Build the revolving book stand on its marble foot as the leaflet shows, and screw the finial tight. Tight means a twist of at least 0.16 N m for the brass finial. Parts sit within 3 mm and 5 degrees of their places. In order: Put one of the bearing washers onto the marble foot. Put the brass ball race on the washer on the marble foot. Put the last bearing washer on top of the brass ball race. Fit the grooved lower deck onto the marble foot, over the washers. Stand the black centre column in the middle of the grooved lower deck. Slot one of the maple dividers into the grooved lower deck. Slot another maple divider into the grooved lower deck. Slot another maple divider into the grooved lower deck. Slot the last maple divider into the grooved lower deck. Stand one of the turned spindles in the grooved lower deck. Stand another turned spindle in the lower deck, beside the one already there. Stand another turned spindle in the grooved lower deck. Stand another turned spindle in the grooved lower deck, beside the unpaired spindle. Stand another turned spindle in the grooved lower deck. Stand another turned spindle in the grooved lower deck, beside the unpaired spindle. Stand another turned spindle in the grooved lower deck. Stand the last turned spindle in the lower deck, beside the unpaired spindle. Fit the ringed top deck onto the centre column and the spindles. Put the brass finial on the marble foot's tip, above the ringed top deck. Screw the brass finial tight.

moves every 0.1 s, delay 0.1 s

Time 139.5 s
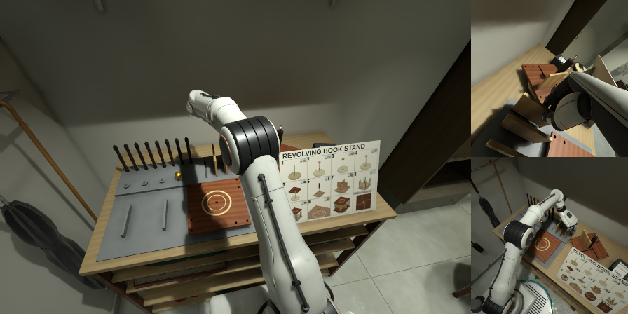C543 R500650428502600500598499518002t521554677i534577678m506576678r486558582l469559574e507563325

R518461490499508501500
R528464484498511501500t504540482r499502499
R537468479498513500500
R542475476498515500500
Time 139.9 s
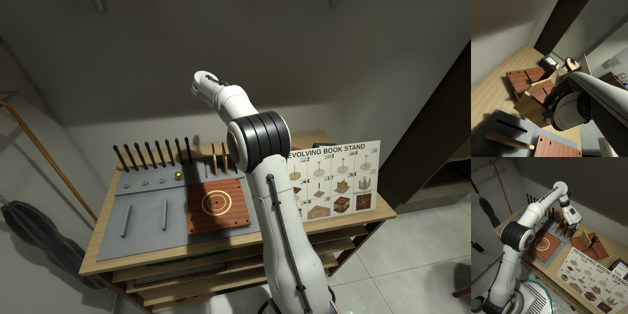C543 R509634423500600498600500505001t522554677i534577678m503575677r486560580l469559572e511559322

R545480475497515501500
R548486475497516501500
R549490476497517500500
R550495480497517500500t503539482i496481491m504481489r500501499
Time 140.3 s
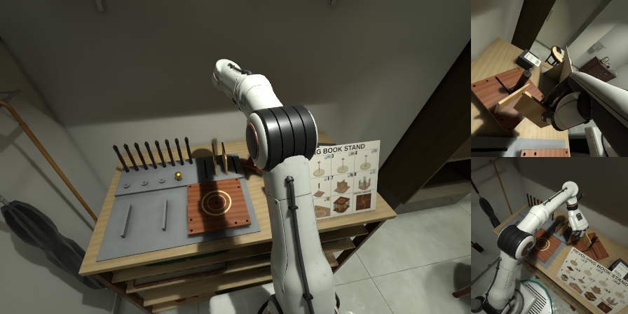C543 R528627413498600496598502482001t522554677i534577678m503575677r486560580l469559572e520552317

R549498485497516501500
R542504494497512501500
R534509504498509500500
R526517514498506499500t501539482i495480491m505480489
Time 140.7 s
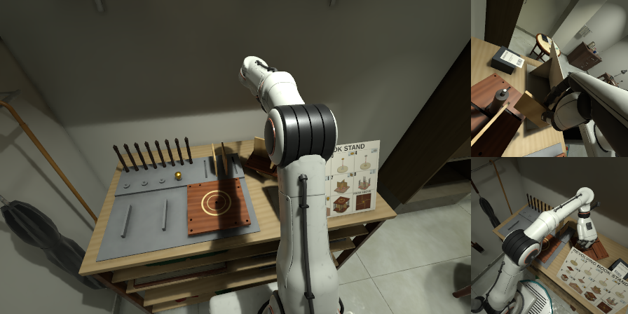C543 R546627409494600494592503462001t522554677i534578678m502574677r486561579l469559572e527551318

R519522519499504499500
R512522518t500539482m502481489
R506516513m496483491
R502508506
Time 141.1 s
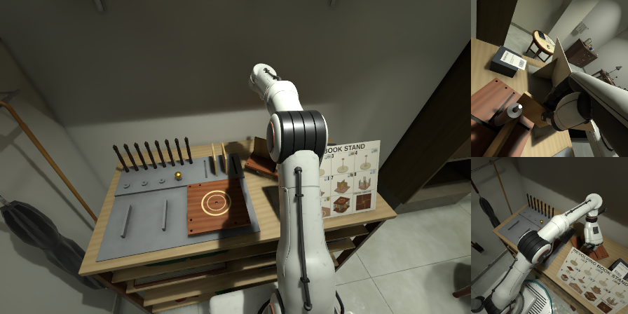C543 R553636416494600492590502457002t522553677i534577677m513575677r486561579l469559572e530560328

hold
Ri496481492m499481489
hold
R500499500
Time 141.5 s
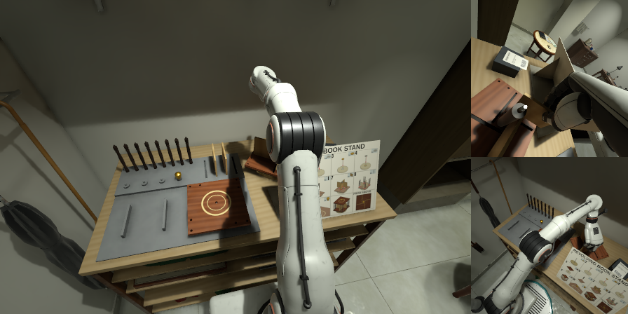C543 R554637418495600493590502457002t520554676i533576677m511577678r486561579l469559572e530562329

hold
hold
Rt504539482i496483492
hold
hold
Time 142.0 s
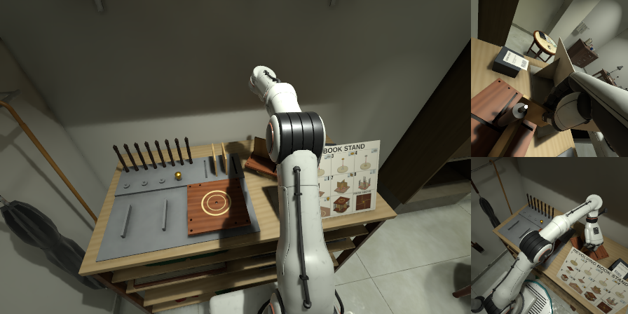C543 R554637418495600493590502457001t520554676i533576677m513577678r486561579l469559572e530562329

R497506503500503501500
R494513507499505501500
R494516508499504501500t505539483i496484493m494479489
R496513506499503501500
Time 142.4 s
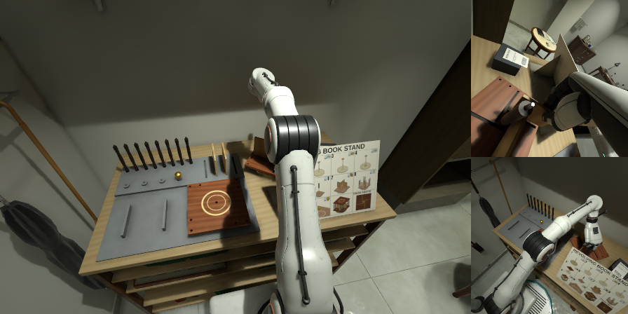C543 R552641420494599492588502453001t520554676i533576677m513577678r486561579l469559572e530565333

R499507499
R501503494
R501500491t506539482m494478488
R500500491
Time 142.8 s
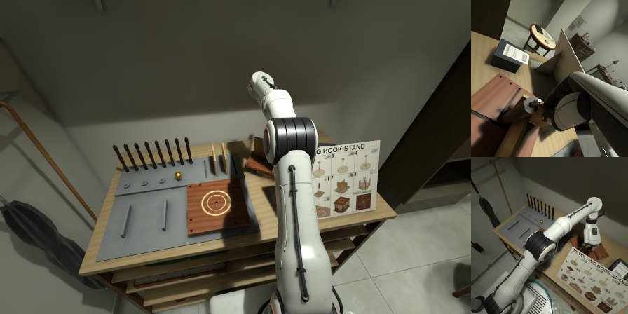C543 R551645420493599491587502451002t520554676i532576677m513577678r486561579l469559572e530568335

R498500494500500499500
R497500498500500497500
R496500504500500496500
R496501507500500496500
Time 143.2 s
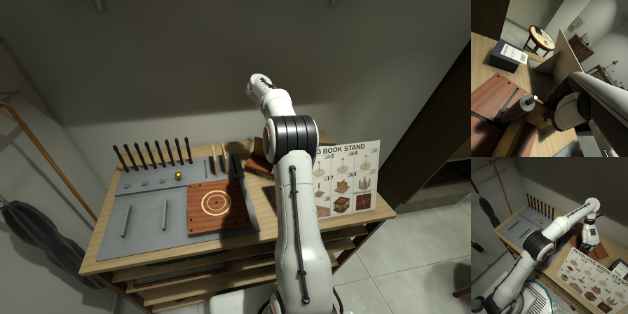C543 R550645418495600492587500452002t519554676i532576677m508577678r486561579l469559572e529566333

R500502508500500497500t508539483m499477487
R503501508501500498500
R503501504502500499500
R501502500503500499500
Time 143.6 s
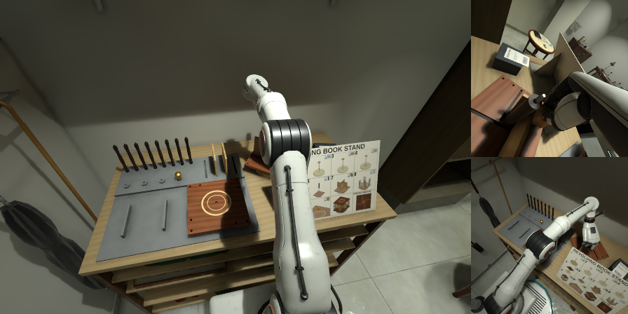C543 R551646422499600492588497452002t521554677i532576677m512577678r486561579l469559572e528570336

R499503497503500499500
R498503497503500499500
hold
R500500499m495477486
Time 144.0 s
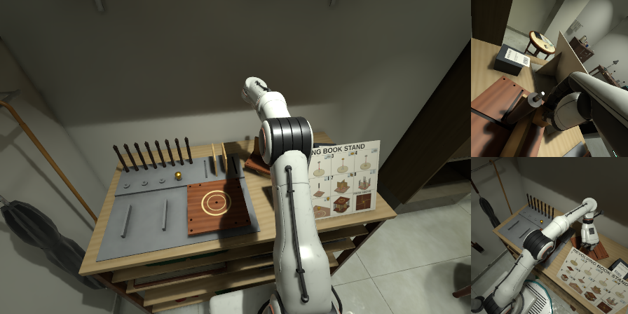C543 R550647422501600496588497452002t521554677i532576677m512577678r486561579l469559572e527568335

R501500499
hold
R500499498501501500500
R499501497
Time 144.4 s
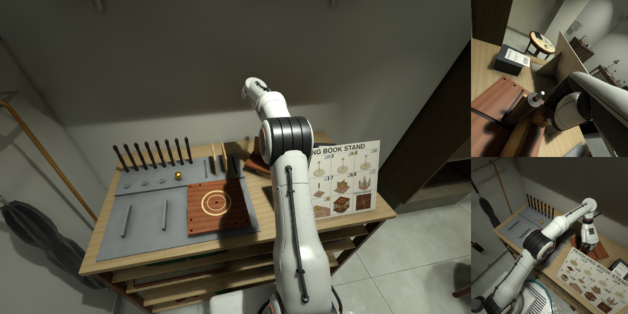C543 R550647421501600496588498452002t520554676i532576677m508577678r486561579l469559572e527567334

R499502495501500499500t506530488i499488495m499482490
R499502496t502510497i500496499m500494497
Rt500499500i499500500m501500500
Ri499501500m501501500
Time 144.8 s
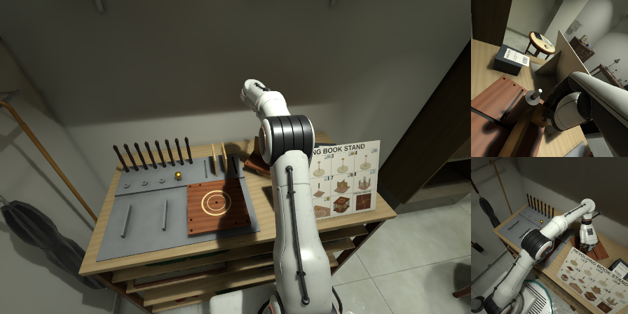C543 R550648420502600497587497452003t520553677i533577678m507577678r486561579l469559572e527566333

Rt500499500i499502500m500502500
Rt500499500i500503500m500502500
Rt500496500i500506500m500506500r500499502l500499502
Rt501496499i501506500m501505499
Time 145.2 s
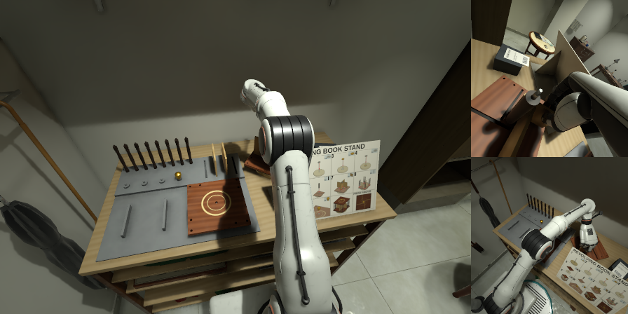C543 R550648420502600497587497451008t520550677i532580678m508580678r486561579l469559572e527566333

Rt501498500i501503501m501504500r500497508l501497507
Rt501500500i501501500m501501500r500498506l501498504
Ri501500500l501498507
Rr500500503l501499506
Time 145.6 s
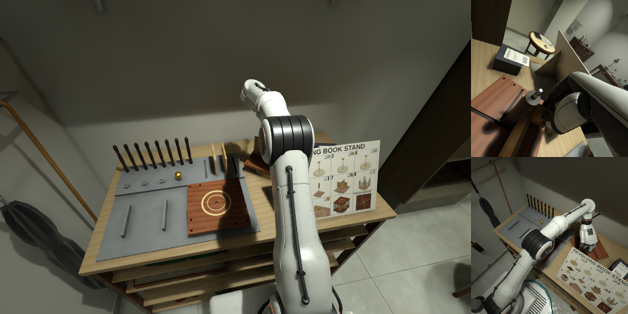C543 R550648420502600497587497451016t521548677i533584678m509585678r486558587l469556578e527566333

hold
Rr500500503
Rr500500503l500500501
Rr500500503
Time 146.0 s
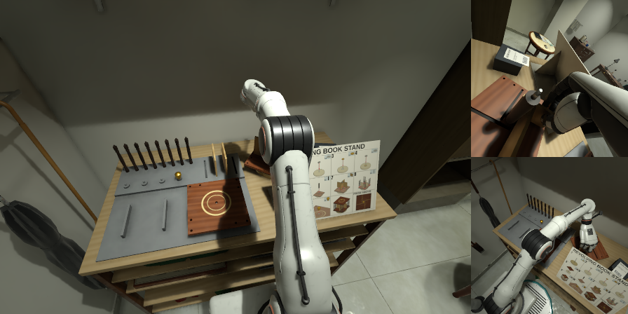C543 R550648420502600497587497451016t521548677i534584678m509585678r486558590l470555584e527566333

Rr500500503
Rr500499502l501500501
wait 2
R501487499t500497500i500504500m500504500
R500475499500499500500
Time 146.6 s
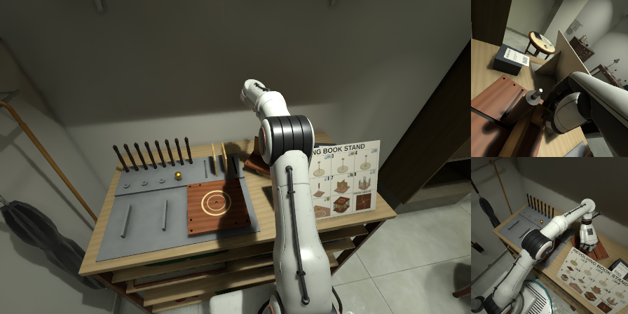C543 R550648420502600497587497451016t521548677i534584678m509585678r486557594l470555585e527566333

R497474499500495500500
R490481499500490501500
R475488501500486500500
R460493502501485500500
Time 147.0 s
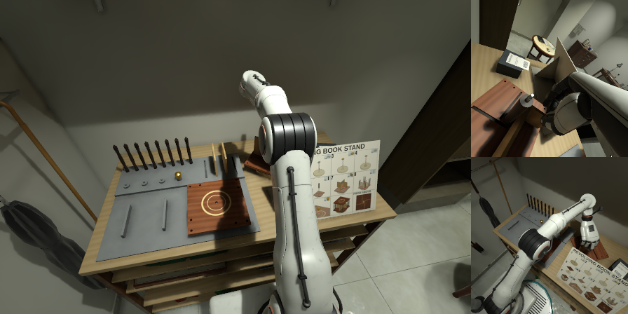C543 R548639420501600497591498458022t521545677i534588678m509589678r486557594l470555585e526562329

R449500502501484500500
R447504503501483500500
R446508504501482501500
R448510504501483501500
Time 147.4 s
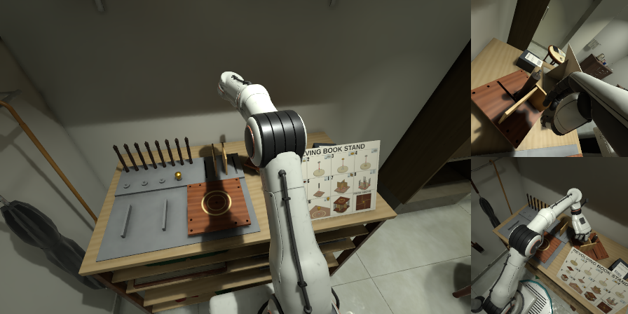C543 R528639422502600498598498482023t521545677i534588678m509589678r486557594l470555585e518559325

R448513504501483502500
R449513505501483502500
R451512505501485501500
R455510505501489501500
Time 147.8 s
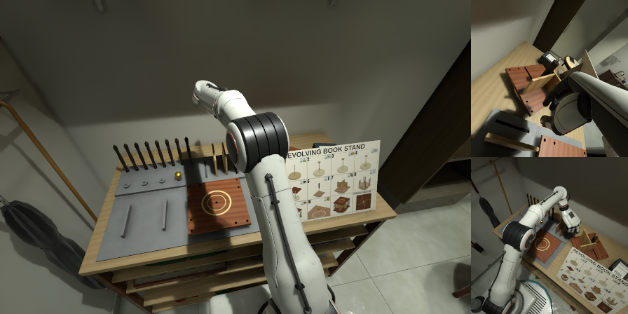C543 R505644424501600499600499508023t521545677i534588678m509589678r486557594l470555585e510560323

R465506504501493502500
R477503502
R489500501501499501500
hold
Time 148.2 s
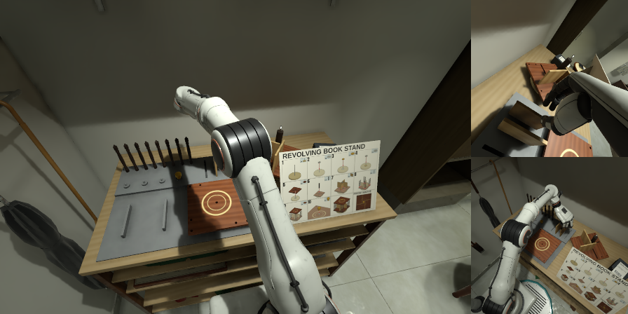C543 R489647426501600500598499519023t521545677i534588678m509589678r486557594l470555585e503564324

hold
R502499499
hold
hold
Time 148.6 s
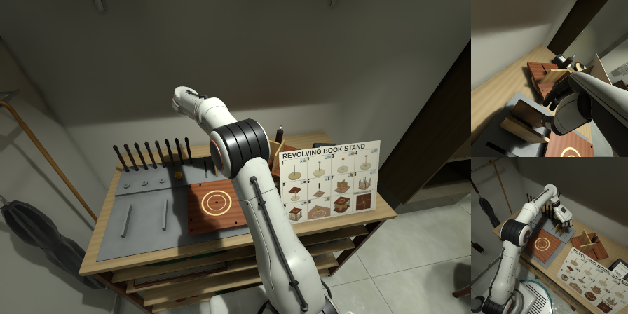C543 R488648426501600500598499520023t521545677i534588678m509589678r486557594l470555585e503564324

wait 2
R501506499
R500514499
R500517499500501499500
R501515499t501504500i500497500m500497500
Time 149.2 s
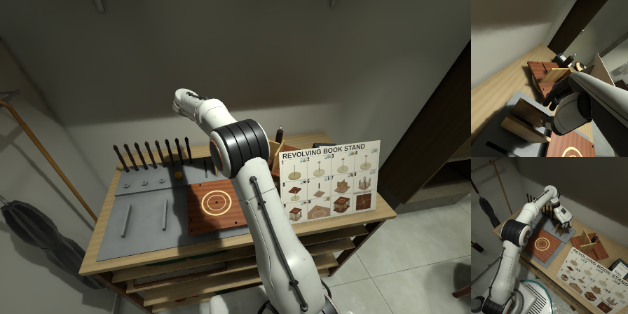C543 R488651426501600500598499520023t521545677i534588678m509589678r486557594l470555585e502565325

R501513499500500500500t501506500i500495500m500495500
R501511499i500495500m500495500
R501506499t500505500i500495500m500495500
Rt500504500i500495500m500495500
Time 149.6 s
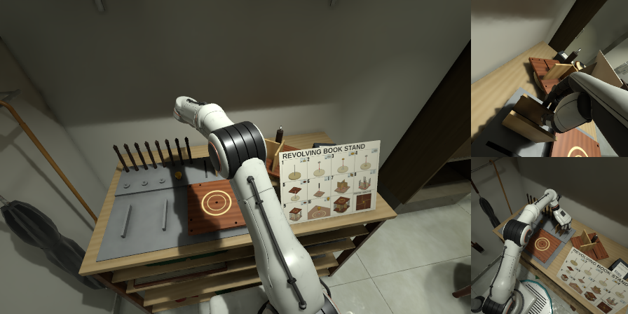C543 R488657426502600500598499519013t522550677i534584678m509584678r486557594l470555585e502567326

Rt500504500i500495500m500495500
Rt500505500i500495500m500495500
Rt500507498i499497499m500497498r500500499l500500499
Rt502522492i497490496m499491495r500501496l500501497
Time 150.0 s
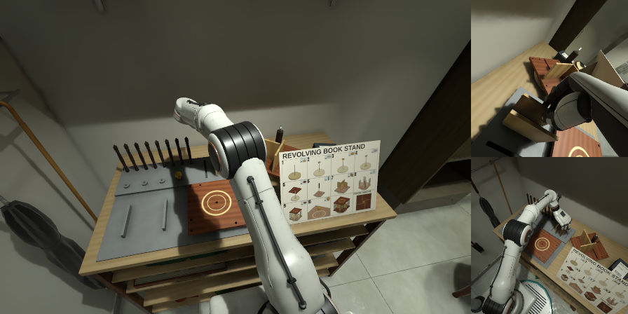C543 R488658426501600500598499519005t522553677i534579679m509579679r486557594l470555585e502567326

Rt504536484i496484493m499484491r500500496l501500496
Rt505539482i496481492m499482490r500500496l501501496
Ri496479491m498480490r500500496l501501496
Rr500500496l501501496
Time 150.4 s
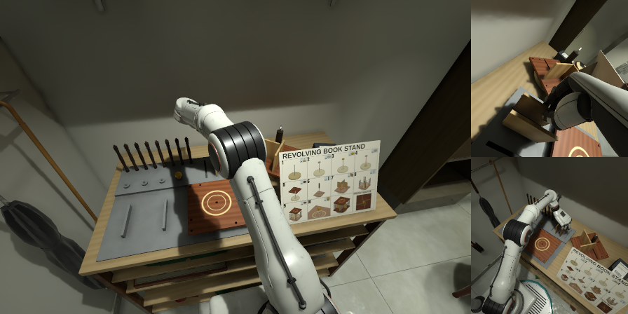C543 R488658426501600500598499519002t522556676i533579678m510579678r486557590l470556581e502567326

Rr500501496l500501497
Rr500501496l500501497
R501498499
R501492499t505539482r499501496l500501497
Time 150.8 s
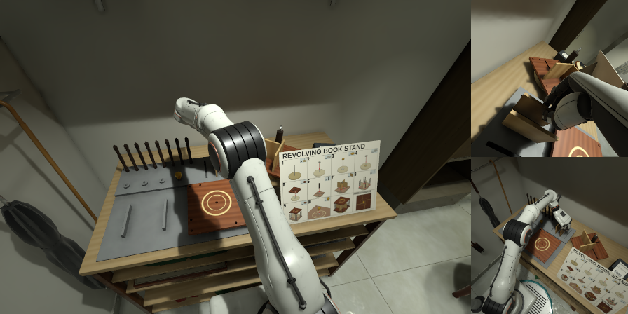C543 R488658426502600500598498519002t521556676i533578678m506578678r486558584l470558576e502567326

R501483500
R501471500500497500500
R503463500499493500500r500502498l500501499
R508456502498488501500
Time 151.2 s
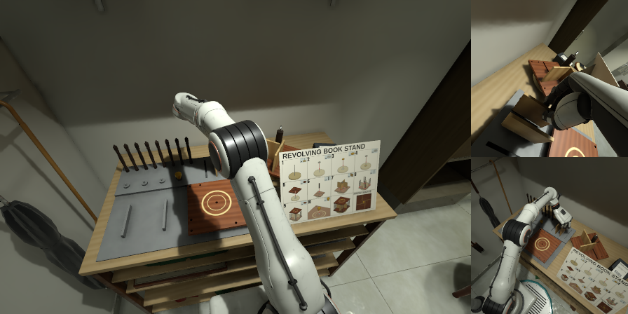C543 R488651426502600500598498521002t521556676i533578678m506578678r486558581l469559573e502565325

R515451506498484501500
R524452511498483500500
R532456515499483500500
R537461518499484500500
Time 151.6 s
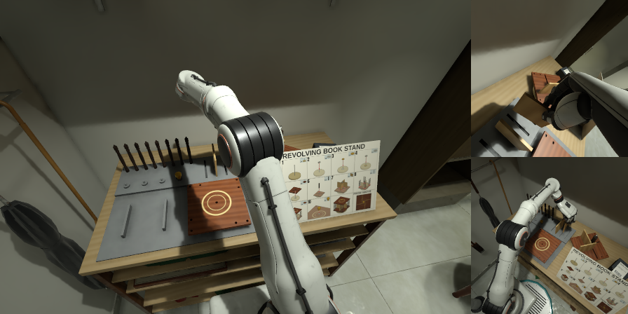C543 R494631429502600497591500542002t521556676i533578678m506578678r486560580l469560573e508557319

R539464517499486500500
R540467518500487500500
R541467519500487500500
R542466518500487500500
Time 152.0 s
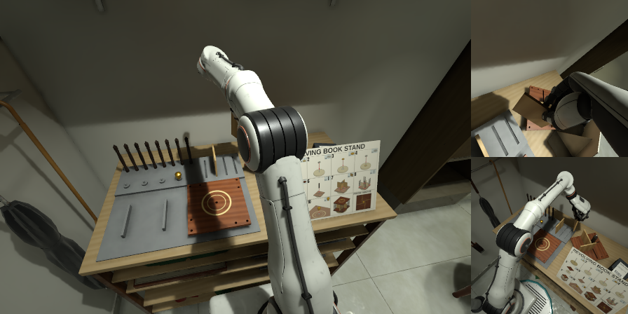C543 R510616437502600495579501562002t521556676i533578678m506578678r486560580l469560573e517553317

R542466518500487499500
R543467517500487499500
R542470515500487500500
R541477512500488500500t504538482r499501499
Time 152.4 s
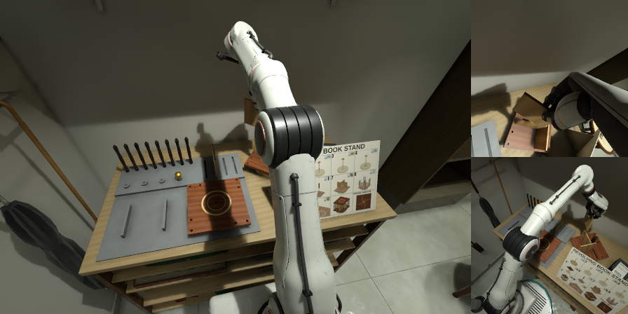C543 R528602445505600493565502576002t521556676i533578678m506578678r486560580l469560573e524554320

R539487509501490500500
R536503505501492500500
R536515501501494500500
R535528497501495500500
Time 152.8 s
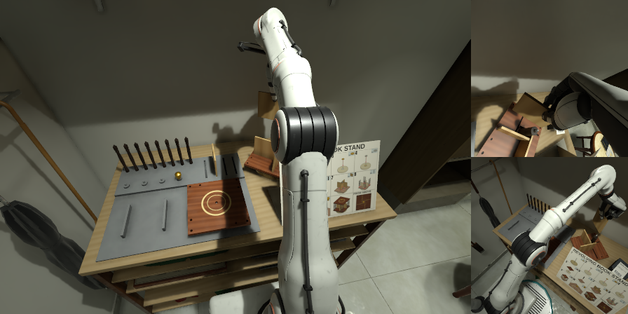C543 R545596449506600493551503586002t521556676i533578678m506578678r485561579l469560573e532555322

R533538494501497500500
R530542491501499500500
R527543489501499500500
R522540488
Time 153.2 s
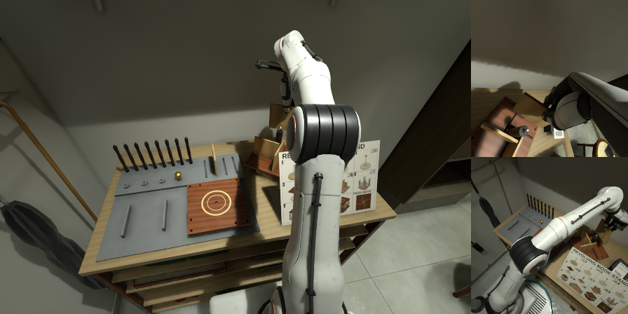C543 R560612448507600493546503589002t521556676i533578678m506578678r485561579l469560573e537551317

R519539487
R516534486
R514531486
R511525488
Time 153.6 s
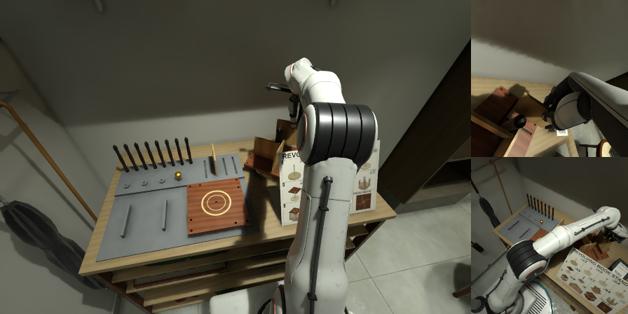C543 R568629443506600494545503589002t521556676i533578678m506578678r485561579l469560572e540549314

R507519490
R503509493
hold
Rt503538482i496478490r500501500
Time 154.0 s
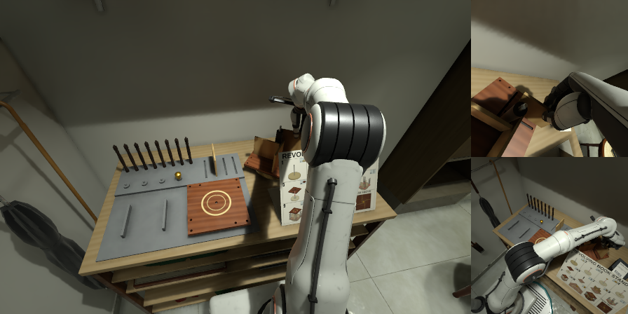C543 R572637439506600494546502589002t521556676i533578678m506578678r485561579l469560572e541548312

hold
R500500499
hold
hold
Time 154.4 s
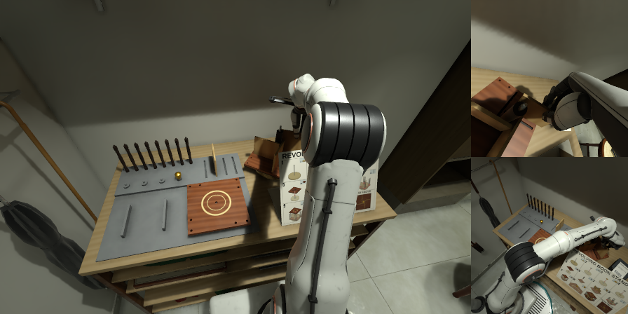C543 R572637439507600494546502589001t520555676i536577678m506578678r486561579l469560573e541548312

hold
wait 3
R495505496500501499500
R490512493500503499500
R489515494501503500500
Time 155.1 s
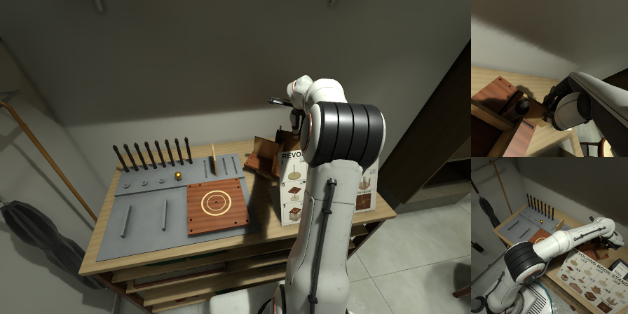C543 R571639438507600494547502588001t520555676i536577678m506578678r486561579l469560573e541548312

R492512496501502500500
R499507498
R505503499
R509501499
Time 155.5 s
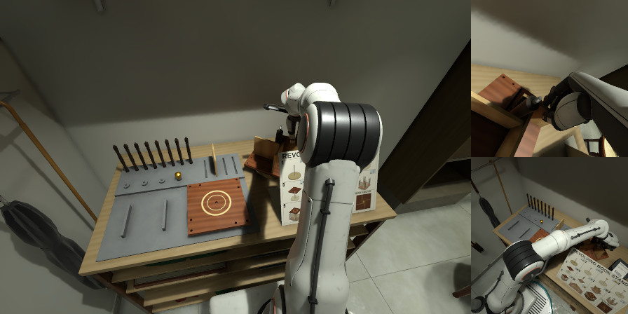C543 R569644437507600495549501587001t520555676i536577677m506578678r486561579l469560573e540548312

R509500498
R504500497501500500500
R499500496503500499500
R494500495504500499500t505539482i493478490m501480489
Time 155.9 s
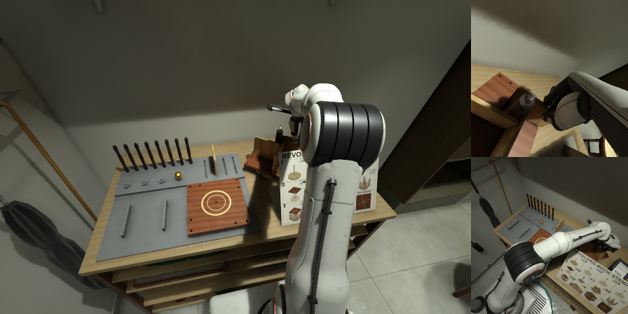C543 R571645437507600496549500587001t520555676i536577677m506579678r486561579l469560573e540548312

R491501495504500499500
R490501499503500500500
R491501502501500501500t505539482m498482491
R495501502501500502500
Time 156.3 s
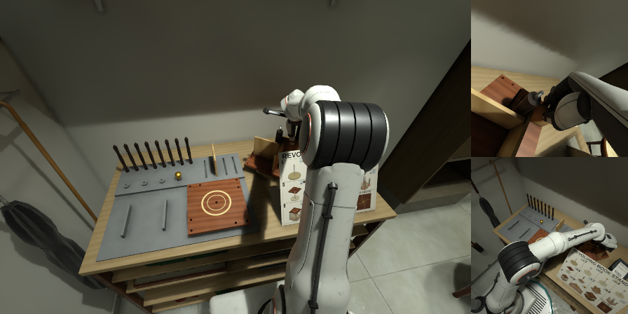C543 R568646437508600501549496587001t521555676i535577678m510578678r486561579l469560573e539546309

R499502499501500503500
R502502497501500504500
R503502497502500503500t506539482m499481490
R502501498
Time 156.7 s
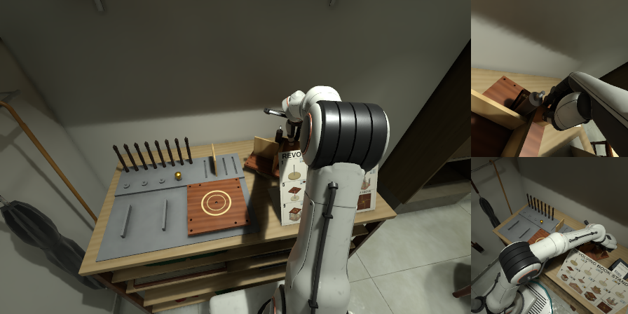C543 R568647437504600502550496587002t520555676i535577678m508578678r486561579l469560573e539546309

hold
R500499499500500501500
hold
hold
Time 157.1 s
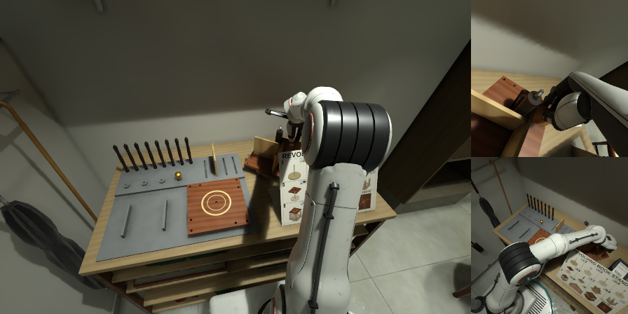C543 R568647437503600503550496587001t520555676i535577678m507578678r486561579l469560573e540546309

hold
hold
R499499499
R498499499
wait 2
Rt508539482i493477489m500480489
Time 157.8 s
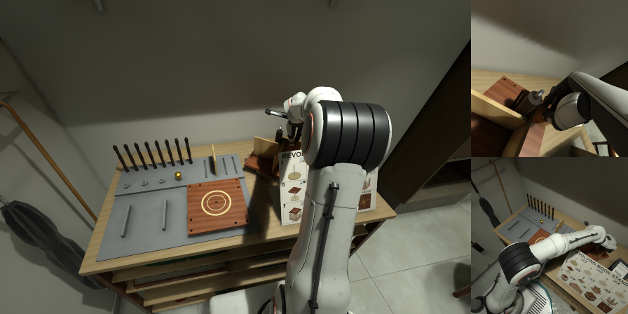C543 R568647437503600503550496587001t520555676i535577678m507578678r486561579l469560573e540546309

hold
R501500498
R503501497500500501500i497478490
R503501496501502501500
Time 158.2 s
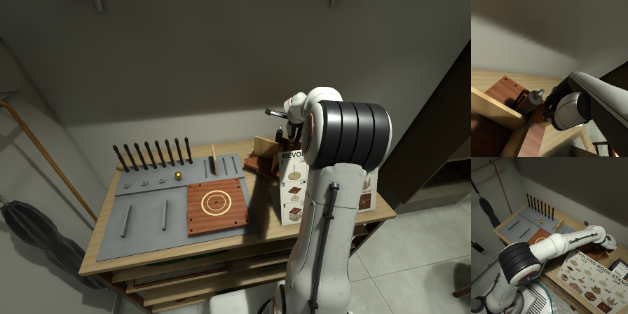C543 R568648436503600503550496587002t519555676i531578678m506578678r486561579l469560573e540546309

R501501495501506501500
R499500492500510500500
R498499490499514500500
R497499490499516500500i494477490
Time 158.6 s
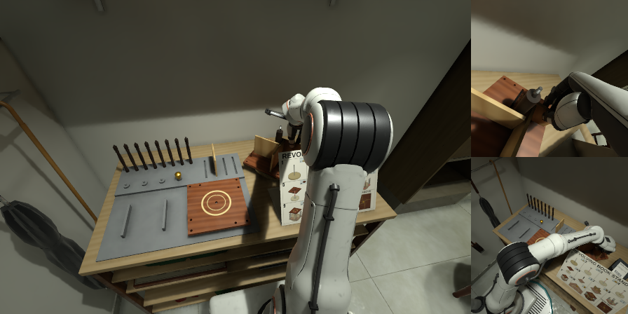C543 R568648434502600503559496581002t520555676i534577678m506578678r486561579l469560573e539545308

R496499490500517499500
R495499490500517499500
R495499490499517499500i500480491
R494499490499517500500
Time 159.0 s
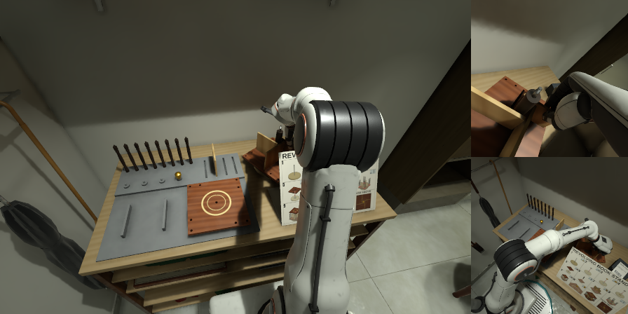C543 R567648430502600503577496563002t520555676i528578678m506578678r486561579l469560573e537545308

R494500491499517500500
R493500491499518499500t506539482i496478490
R493499492499518499500
R492499492499517500500
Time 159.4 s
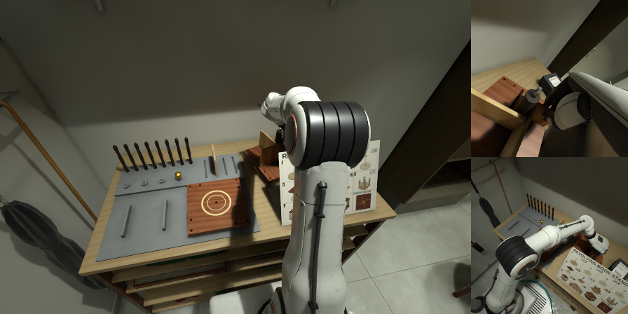C543 R564648426503600502591496541002t521555676i531577678m506578678r486561579l469560573e534546310

R492500493499517500500i498479491
R492500494499516500500
R494500495499512500500
R496500497499508500500t503521493i498489496m501489495
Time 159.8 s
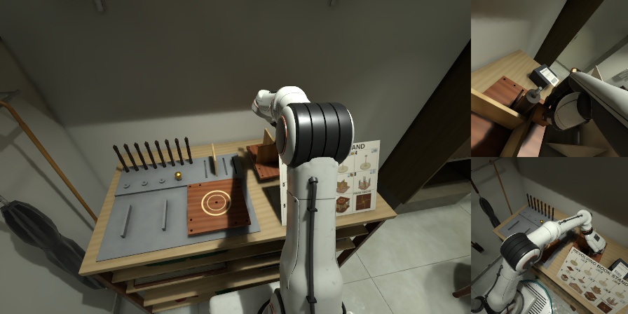C543 R561648424504600501598496518002t521555676i532577678m506578678r486561579l469560573e531549315

Rt499500500i499500500m500499500
Rt500499500i499501500m500501500
R500500499t500499500i499502500m499501500
Rt500499499i500502499m499502499
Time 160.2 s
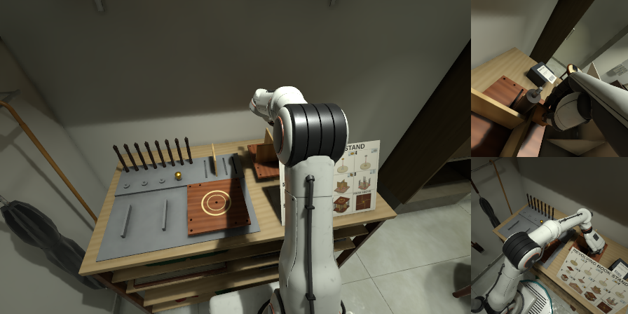C543 R560648423504600500599496514006t520552677i531579678m506580678r486561579l469560573e531550316

Rt500498499i500503499m500502499
Rt501495499i501505500m501505499r500497504l501497503
Rt501496500i502504501m502504500r500496505l500498504
Rt501498501m502502501r500498508l501498508
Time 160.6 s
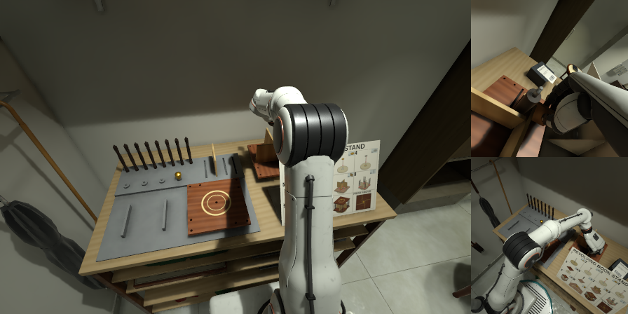C543 R560648423504600500599496514014t521549676i531583677m506584677r486559582l469558574e531550317

Rm502500501r500499506l501499505
Ri501500500
Rr500500503l500500502
Rr500500503l500500502
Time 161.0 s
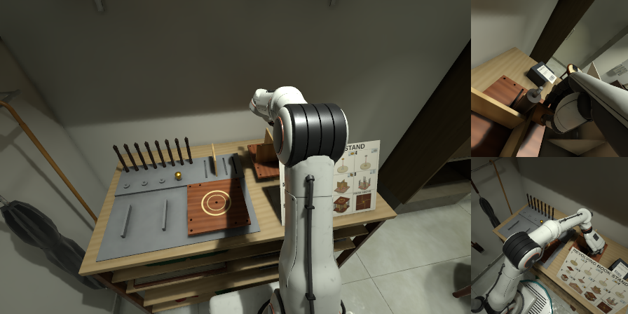C543 R560648423504600500599496514016t521548677i533584678m509585678r486557589l469556580e531550316

Rr500500503l500500502
Rr500500503l501500502
R501499499
Rl501499501
Rl500499501
